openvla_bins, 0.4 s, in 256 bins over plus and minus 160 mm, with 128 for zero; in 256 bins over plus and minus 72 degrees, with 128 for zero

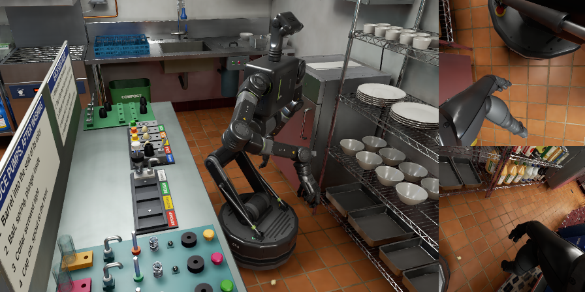R 384 238 1459, -19 78 60, 67 54 -50, 52, tips 15 13 124, 23 80 126, 7 81 126, -10 40 66, -21 39 60. L 267 105 2382, -60 36 71, -53 -84 -2, 96, tips 15 12 123, 21 -106 124, 4 -106 125, -13 -107 122, -28 -104 102. Base. Camera 1705, 2 -87 -50

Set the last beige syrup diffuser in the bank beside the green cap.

108 182 180 130 129 134 138 128 128 128 128 128 128 128 128 128 128 128 128 128 128 128 128 128 128 128 128 128 255 128 128 128 128 128 128 128 128 128 128 128 128 128 128 128 128 128 128
